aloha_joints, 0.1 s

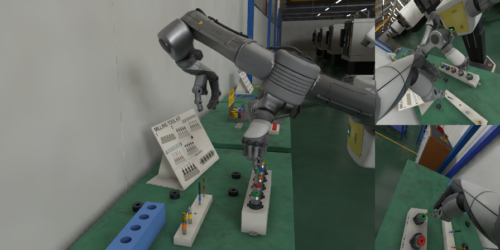R joints 76 14 -64 119 53 -80 49, 451 215 223, 1 0 -100, 43 90 0, 0, tips 17 40 135, 18 60 136, 7 48 68, -11 47 60. L joints 98 65 -65 76 142 -104 -72, 609 262 425, 0 0 -100, 51 86 0, 32, tips 15 -27 134, 26 -75 136, 7 -75 135, -11 -43 71. Torso joints 763. Base. Camera 398 1244 627, 26 -93 -25, -96 -26 -2
[1.703, 1.129, -1.129, 1.331, 2.473, -1.810, -1.262, 0.31, 0.015, -0.027, 0.134, 0.026, -0.075, 0.136, 0.007, -0.075, 0.135, -0.011, -0.043, 0.071, 1.329, 0.250, -1.111, 2.069, 0.926, -1.403, 0.852, 0.00, 0.017, 0.040, 0.135, 0.018, 0.060, 0.136, 0.007, 0.048, 0.068, -0.011, 0.047, 0.060, 0.763, 0.000, 0.000, 0.000]

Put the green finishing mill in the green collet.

[1.703, 1.129, -1.129, 1.331, 2.472, -1.810, -1.262, 0.31, 0.014, -0.027, 0.134, 0.026, -0.076, 0.136, 0.007, -0.074, 0.135, -0.011, -0.043, 0.070, 1.311, 0.245, -1.130, 2.070, 0.907, -1.398, 0.855, 0.00, 0.018, 0.056, 0.130, 0.020, 0.044, 0.130, 0.007, 0.048, 0.068, -0.011, 0.046, 0.060, 0.763, 0.000, 0.000, 0.000]
